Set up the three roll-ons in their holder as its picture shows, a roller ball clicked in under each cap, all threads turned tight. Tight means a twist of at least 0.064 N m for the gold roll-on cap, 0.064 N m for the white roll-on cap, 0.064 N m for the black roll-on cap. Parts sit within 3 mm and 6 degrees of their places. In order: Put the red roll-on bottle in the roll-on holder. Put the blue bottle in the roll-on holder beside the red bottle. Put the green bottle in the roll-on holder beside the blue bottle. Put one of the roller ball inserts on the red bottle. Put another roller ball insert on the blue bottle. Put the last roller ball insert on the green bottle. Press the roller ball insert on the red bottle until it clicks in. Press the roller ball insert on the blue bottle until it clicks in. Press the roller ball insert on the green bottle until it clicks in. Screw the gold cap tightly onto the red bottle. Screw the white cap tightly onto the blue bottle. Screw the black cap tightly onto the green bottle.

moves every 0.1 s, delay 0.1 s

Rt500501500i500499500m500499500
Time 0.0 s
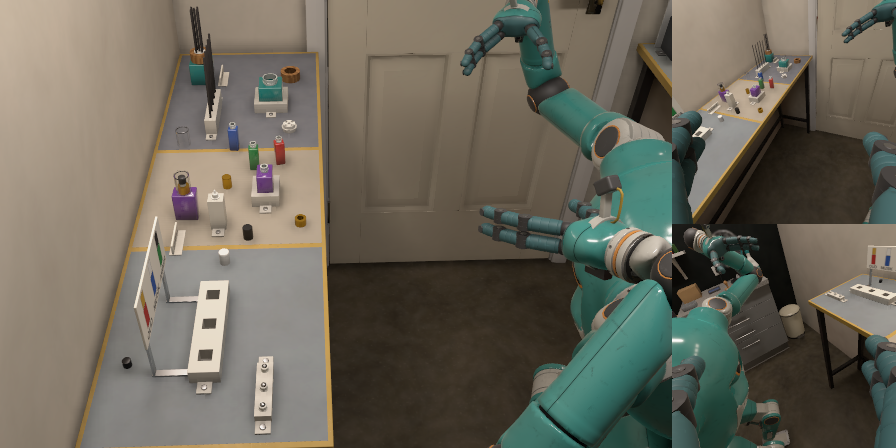C541 R580659543470532410410522538126t500425646i512574647m488574647e622712601 L566652427457533584590516540126t500575645i512426647m488426647e549688351

R497500501t500509500i500491500m500491500
R491500502t500512500i500488500m500488500
R491500502t500511500i500489500m500489500
R495500501t500508499i500490499m500490499
Rt500507500i500489500m500489500
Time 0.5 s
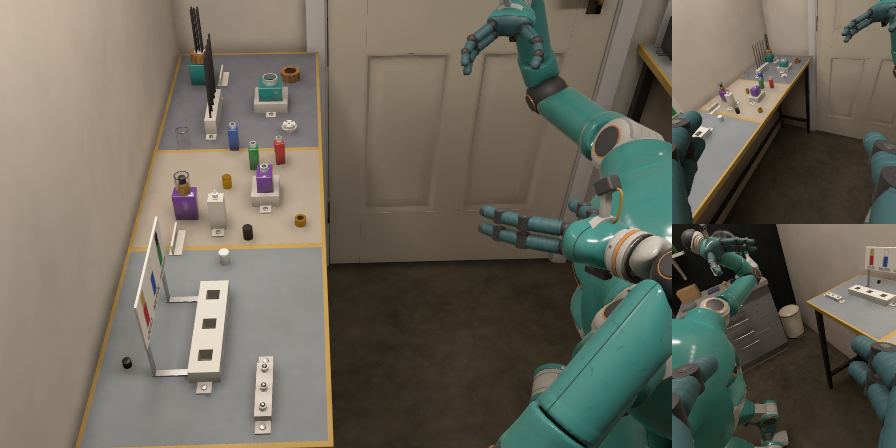C541 R577659544470532410410522538105t500438646i512560647m488560647e621711601 L566652427457533584590516540126t500575645i512426647m488426647e549688351

Rt500506500i500489500m500489500
Rt500506500i500488500m500488500
Rt500507500i500489500m500489500
Rt500507500i500489500m500489500
Rt500508500i500488500m500488500
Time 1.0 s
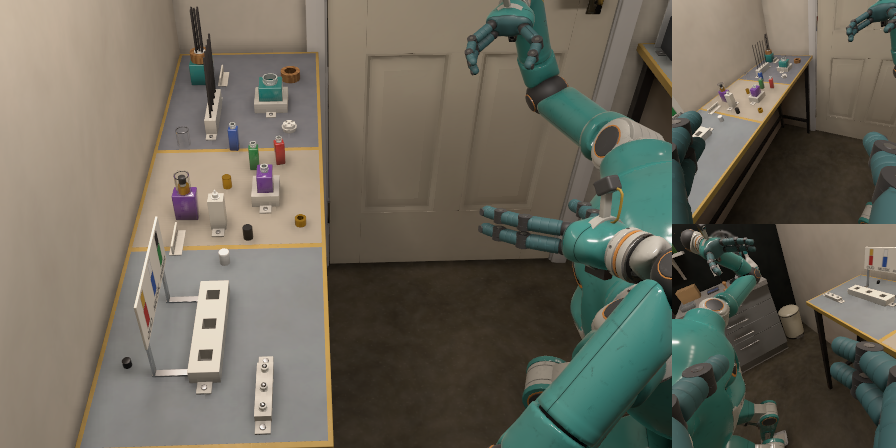C541 R577659544470532410410522538079t500448646i512544647m488544647e621711601 L566652427457533584590516540126t500575645i512426647m488426647e549688351

Rt500509500i500488500m500488500 B501501500
Rt500509500i500488500m500488500 B504504500
Rt500509500i500488500m500488500 B509510500
Rt500509500i500495500m500495500 B514515501
Rt500512500i500495500m500495500 B519520501
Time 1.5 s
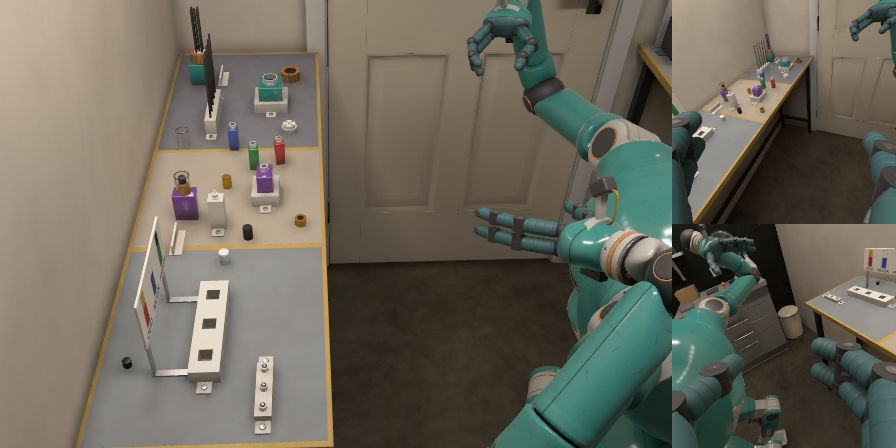C541 R574659542470532410410522538053t500459646i512529647m488529647e619711599 L564652426456533584590517540126t500575645i512426647m488426647e547688350

Rt500512500 B523525501
Rt500503499i500496499m500496499 B526529501
Rt500515495i500486496m500486496 B528531501
Rt500504499i500497499m500497499 B531533501
Rt500515496i500491497m500491497 B533535501
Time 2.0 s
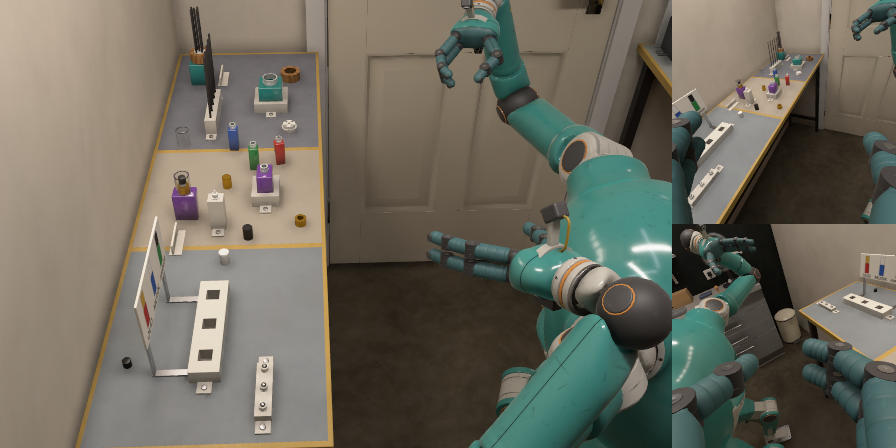C541 R556659530470532410410522537029t500474644i512520645m488520645e602711589 L546652414456533584590517541126t500575645i512426647m488426647e531688339

Rt500498502i500507502m500507502 B533537502
B533536502
R501500499 B532535501
B530533501
B528531501
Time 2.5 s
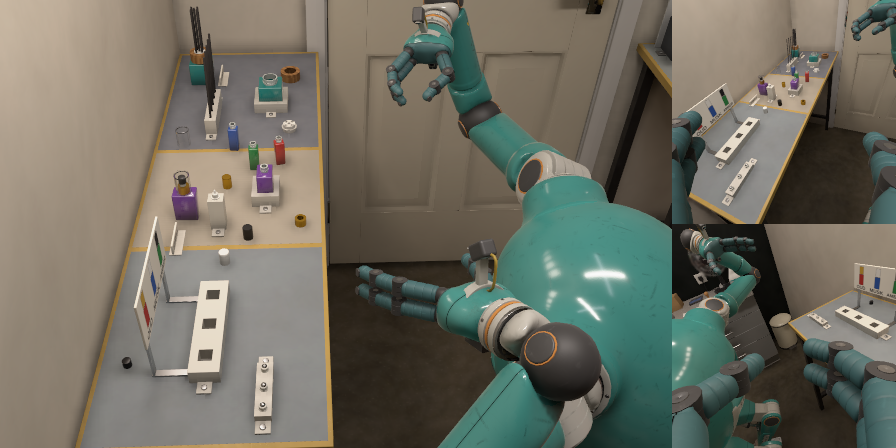C541 R533659516471532410410522537033t500475645i512524647m488524647e579711575 L524652399456533583590516541126t500575645i512426647m488426647e509688324

B525528501
B522524501
B518519501
B513514501
B508509500
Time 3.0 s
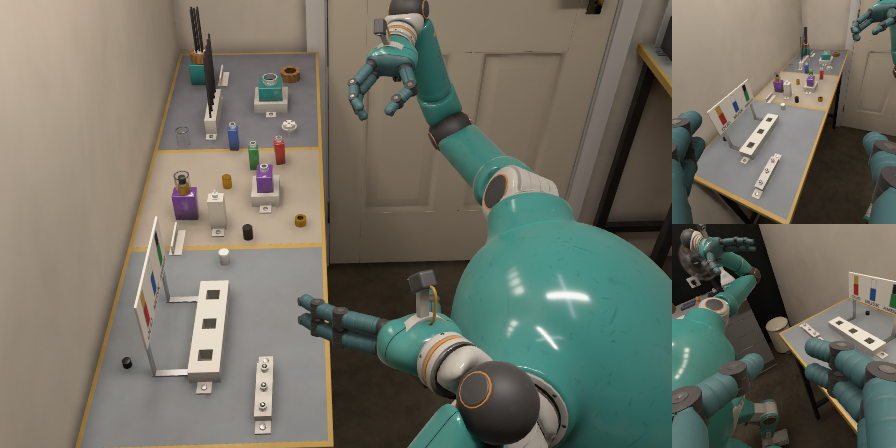C541 R517660505471532410410522537034t500474645i512525647m488525647e562711564 L508652389455533583590516541126t500575645i512426647m488426647e493688313

hold
hold
hold
hold
hold
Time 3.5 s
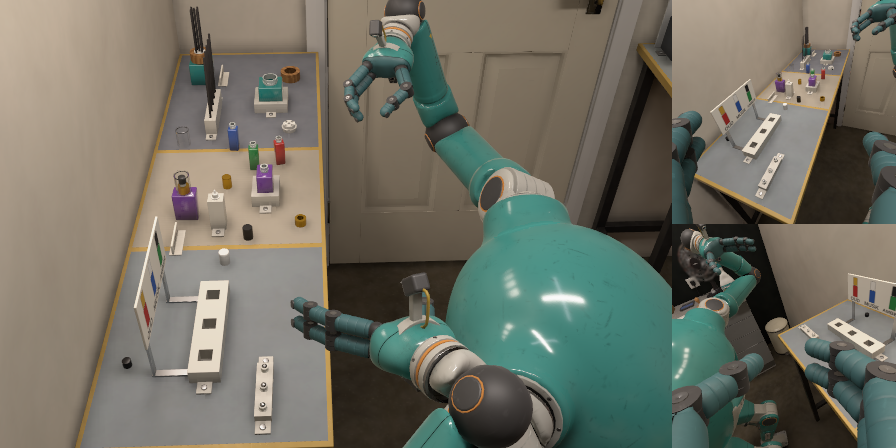C541 R516659504471532410410522537034t500474645i512525647m488525647e560711562 L508652388455533583590517541126t500575645i512426647m488426647e491688311

hold
hold
hold
R501495500e495497498 L501495500e503496498
R501486499e491490496 L501487500e506488496
R501479499500500501500e490483495 L501480499500500501500e507482496
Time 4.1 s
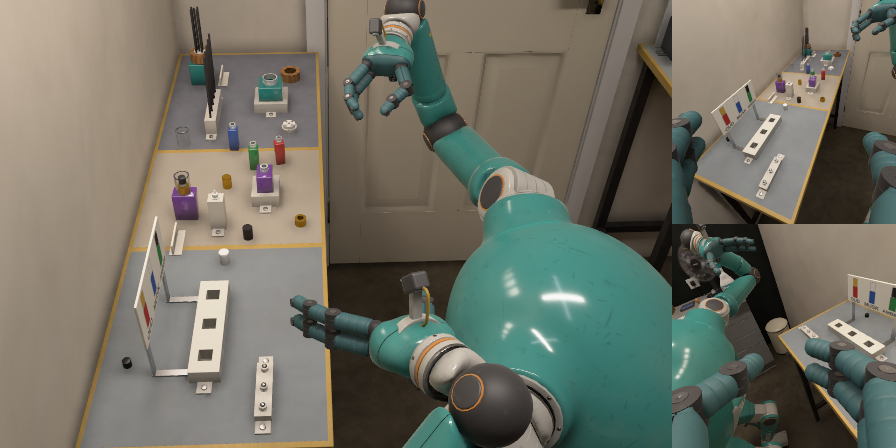C541 R516656504471532410410522537034t500474645i512525647m488525647e558709561 L508649388455533583589517541126t500575645i512426647m488426647e492685310

R501477500e491480495 L501477499e506480496
R500479500e493481495 L500479500e505482497
R499486500e494487496 L499485501500500499500e504488498
R498495500500500499500e495495497 L498495501e503496498
R498501501
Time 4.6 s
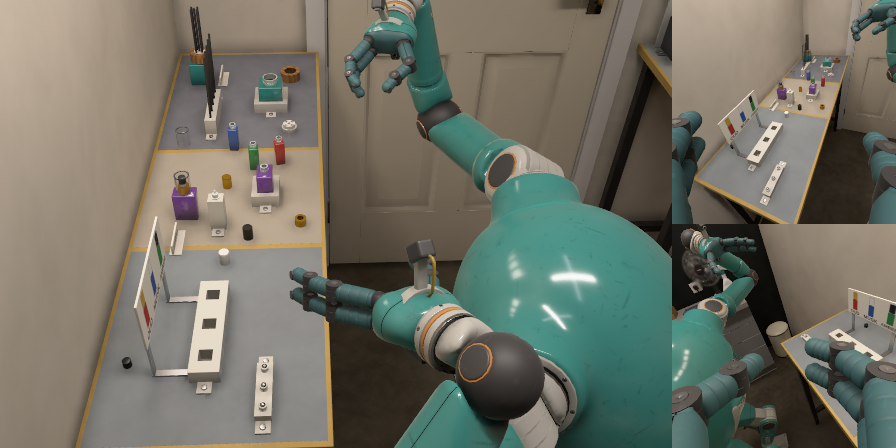C541 R516648504471532410409521537034t500474645i512525647m488525647e554701559 L508640388455533583590517541126t500575645i512426647m488426647e495678309

hold
hold
hold
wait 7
R497500499
R492500499500501498500e505496503
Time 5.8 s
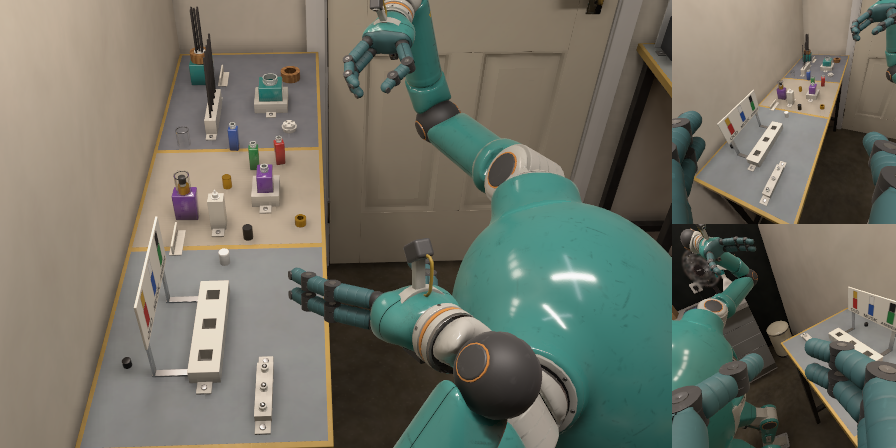C541 R516648504471532410410522537034t500474645i512525647m488525647e554701559 L507641388455533583590517541126t500575645i512426647m488426647e495678309

R484501499499503497500e513491506
R475504499499505496500e518487508
R465509501500507495500e521482509
R456517506500511493500e525478509
R450526512501514493500e527474508
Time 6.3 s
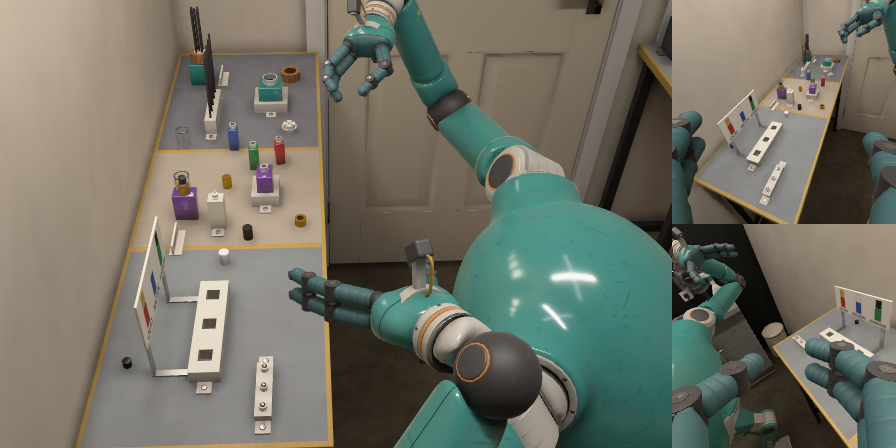C541 R505650504467533412414528542034t500474645i512525647m488525647e561696562 L507641388455533583590517541126t500575645i512426647m488426647e495678308

R446537522503517494500e530469507
R446548534506520494500e527466504
R452557546510522494500e525464501 Le497499503
R461562557513523495500e524461499 Le501499499
R473565566516522495500e520463496
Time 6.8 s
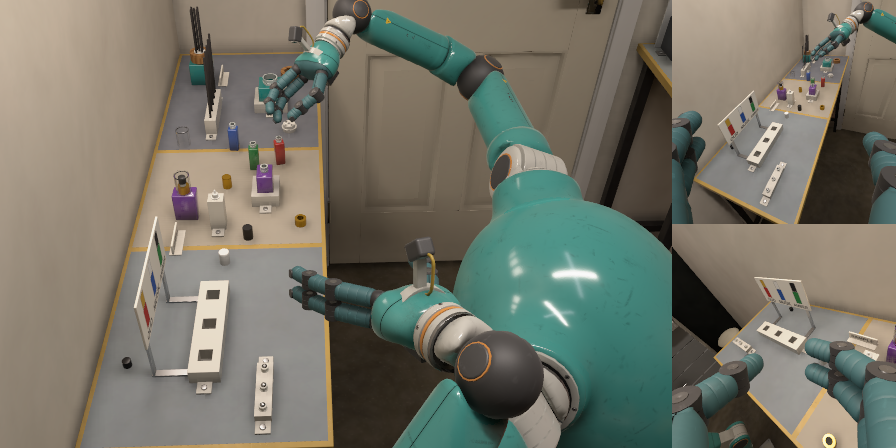C541 R476671519446545429436532570034t500474645i512525647m488525647e575678565 L507640388455532583589517541126t500575645i512426647m488426647e494678309

R486556570519520496500e514463494
R496549569519518496500e512464492
R504540564518515497500
R508528552515511497500
R508518537511507497500
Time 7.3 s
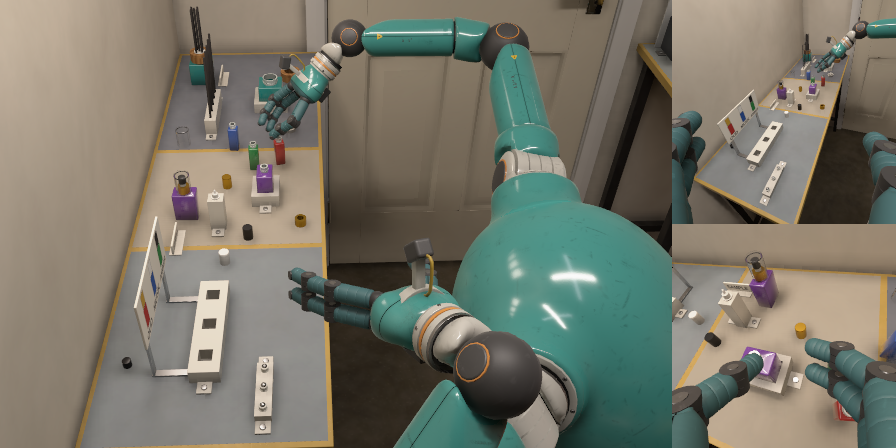C541 R469701556432566469466510594034t500474645i512525647m488525647e582660562 L507641388455533583590517541126t500575645i512426647m488426647e495678309

R505509521507504498500
hold
R501500501
hold
hold
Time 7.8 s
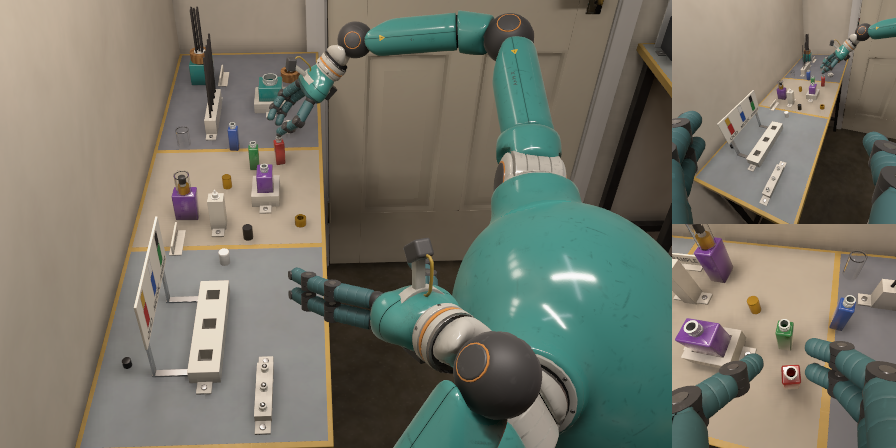C541 R471706567432571481473500596034t500474645i512525647m488525647e583656560 L507641388455533583590517541126t500575645i512426647m488426647e495678309

R500510502
R500521505500500501500
R500524504
R500521501
R500520500
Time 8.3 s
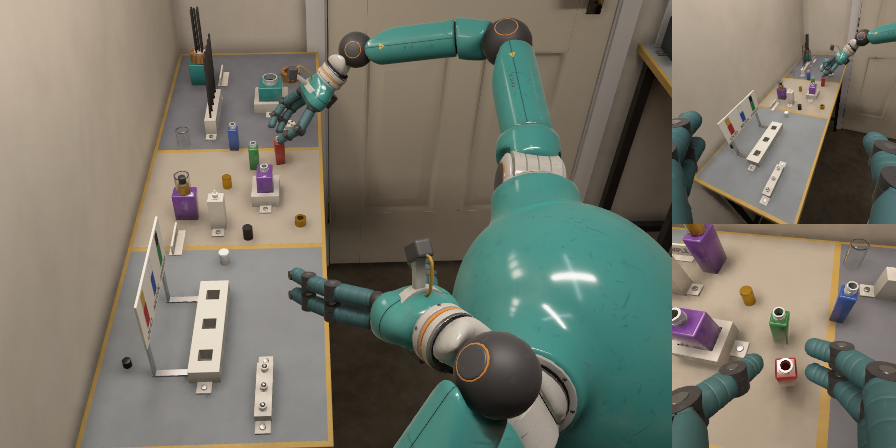C541 R471713569431570481473500596034t500474645i512525647m488525647e583660561 L507641388455533583590517541126t500575645i512426647m488426647e495678309

R500518500
R500511500
hold
hold
hold
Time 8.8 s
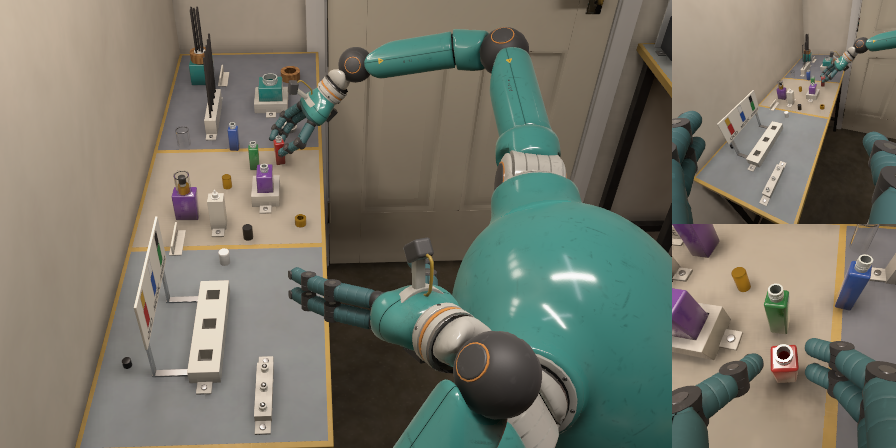C541 R471720569431570481474500596034t500474645i512525647m488525647e583665563 L507641388455533583590517541126t500575645i512426647m488426647e495678309

Rt500504500i500495500m500495500
hold
R500499501t500504500i500495500m500495500
Rt500504500i500495500m500495500
Rt500504500i500495500m500495500
Rt500504500i500495500m500495500
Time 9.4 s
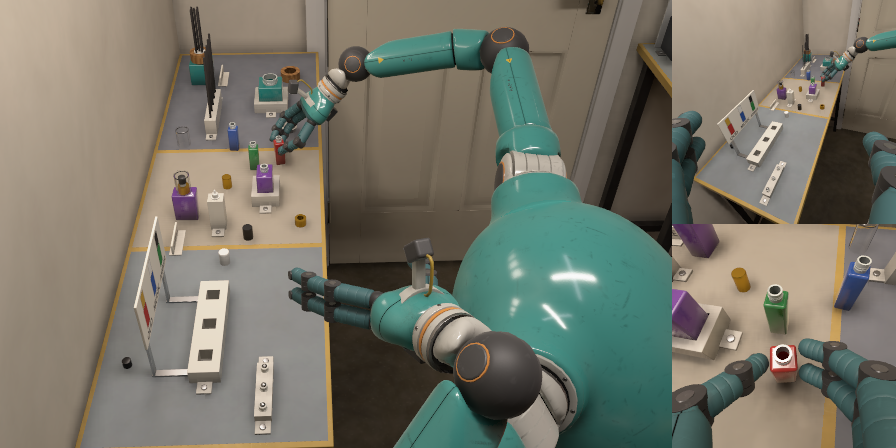C541 R471720569431570481473500596023t500479645i512519647m488519647e582665563 L507641388455533583590517541126t500575645i512426647m488426647e495678309

Rt500504500i500495500m500495500
Rt500499500i500499500m500499500
Rt500505498i500496498m500496498
Rt500511496i500492497m500492497
Rt500516494i500489496m500489496
hold
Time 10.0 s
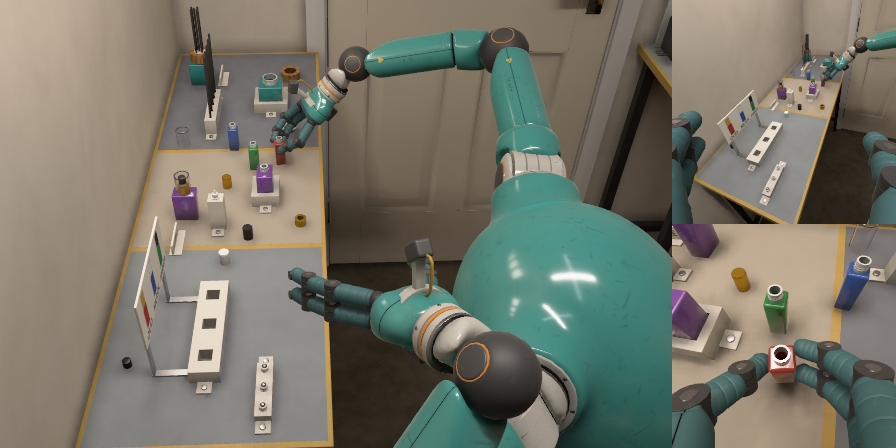C541 R471720569431570481474500596017t500482645i512516646m488516646e582665563 L507641388455533583590517541126t500575645i512426647m488426647e495678309

Ri500489496m500489496
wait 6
R500500499e500496499
Re498495499
hold
R499500500
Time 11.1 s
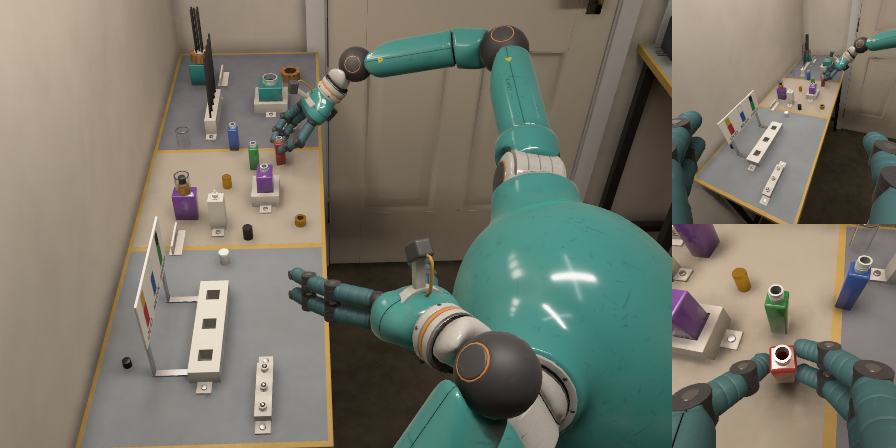C541 R471720569431570481474500596016t500483645i512516646m488516646e582663563 L507641388455533583590517541126t500575645i512426647m488426647e495678309

Re498498500
hold
R500500499
hold
R500500500500499500500e498497499
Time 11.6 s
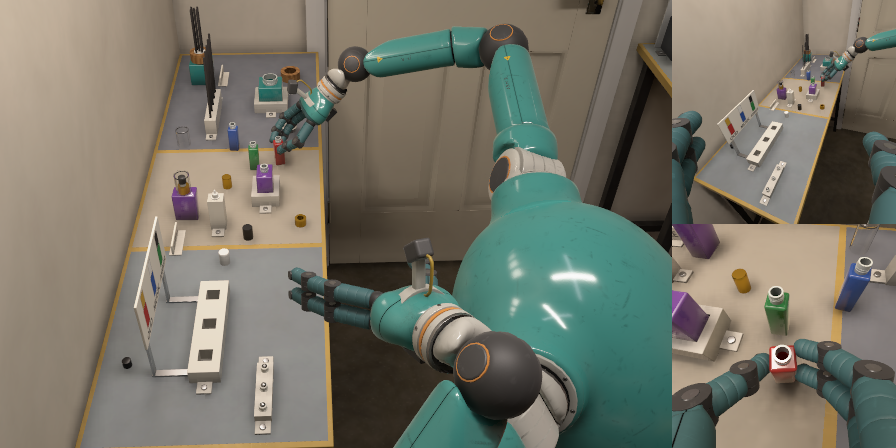C541 R471720569431570481474500596016t500483645i512516646m488516646e582663562 L507641388455533583590517541126t500575645i512426647m488426647e495678309

hold
hold
R500485500
R500469498
R498455492501501500500
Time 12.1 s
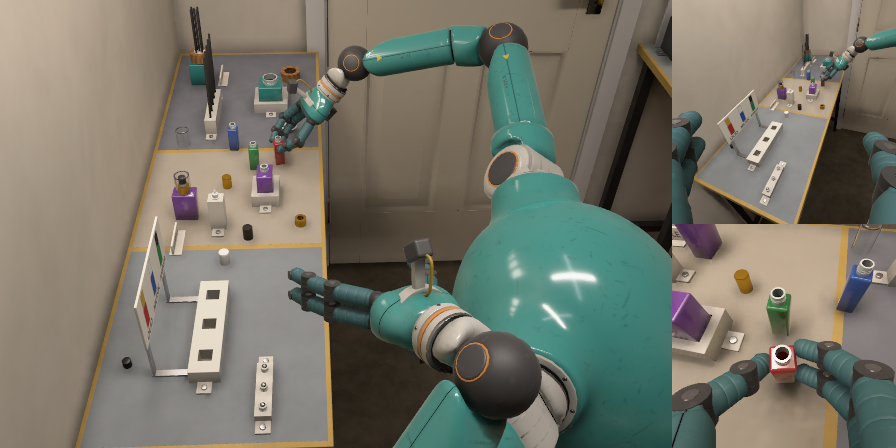C541 R471718569431570481473500596016t500483645i512516646m488516646e582661562 L507641388455533583590517541126t500575645i512426647m488426647e495678309

R496450482
R495456468500502500500
R493468456500503500500
R491481447500503500500
R490492442499503500500
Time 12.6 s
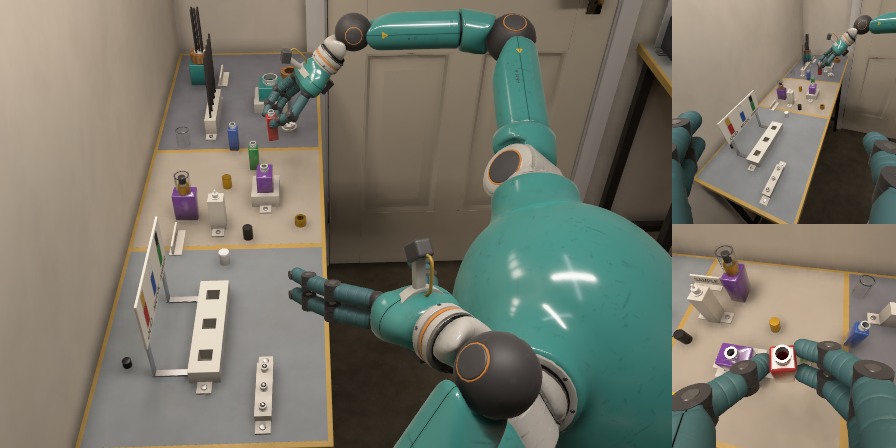C541 R469695555431570484476499597016t500483645i512516646m488516646e584657561 L507641388455533583590517541126t500575645i512426647m488426647e495678309

R491498441499503500500e481509503
R491499442499503500500
R490498438500503500500
R491500439500503500500
R491500442500503500500
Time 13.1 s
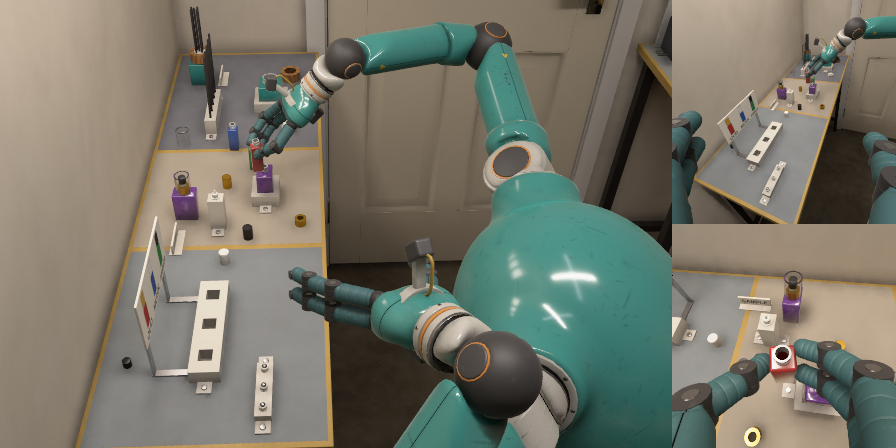C541 R464693523430571487481499598016t500483645i512516646m488516646e571663562 L507641388455533583589517541126t500575645i512426647m488426647e495678309

R491500442499503500500e446513489
R491500441499503500500e444509484
R491500441500503500500
R491499441500503501500
R491500441500503500500
